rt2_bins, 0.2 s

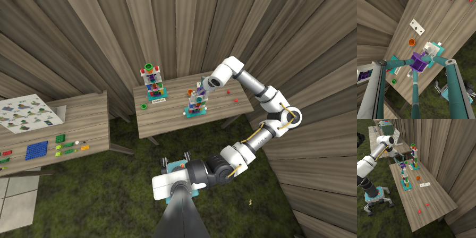R 558 -294 368, 41 2 -91, -91 -3 -41, 27, tips 0 -14 196, 22 9 198, -21 8 198. Base. Camera 111 -22 1082, 35 -8 -93, -23 -97 0

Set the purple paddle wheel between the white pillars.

0 127 128 124 128 128 128 237 128 128 128 127 127 128 129 127 128 128 128 128
